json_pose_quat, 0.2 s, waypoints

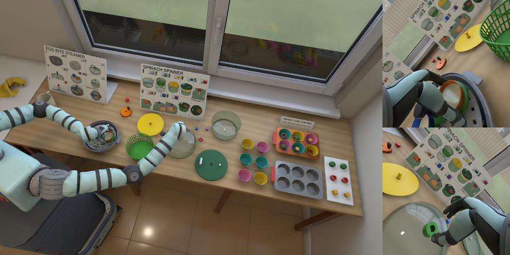R 631 -493 136, 0 0 -100, 96 27 0, 48, tips 13 9 105, 18 70 106, 3 69 105. L 450 -110 62, 0 0 -100, -98 -18 0, 80, tips 13 7 104, 18 -85 106, 4 -86 105. Base. Camera 26 -831 1354, 47 21 -86, 45 -89 3
{"right": {"position": [0.631, -0.493, 0.136], "rotation": [0.003, -0.605, -0.796, 0.000], "gripper": 0.048, "thumb": [0.013, 0.009, 0.105], "index": [0.018, 0.070, 0.106], "middle": [0.003, 0.069, 0.105]}, "left": {"position": [0.450, -0.110, 0.062], "rotation": [0.000, 0.767, -0.642, 0.000], "gripper": 0.080, "thumb": [0.013, 0.007, 0.104], "index": [0.018, -0.085, 0.106], "middle": [0.004, -0.086, 0.105]}, "base": [0.000, 0.000, 0.000]}

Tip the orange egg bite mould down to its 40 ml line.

{"right": {"position": [0.631, -0.494, 0.137], "index": [0.018, 0.071, 0.106]}, "left": {"position": [0.451, -0.110, 0.061], "rotation": [0.001, 0.767, -0.642, 0.000], "thumb": [0.013, 0.007, 0.105], "index": [0.018, -0.086, 0.105]}}
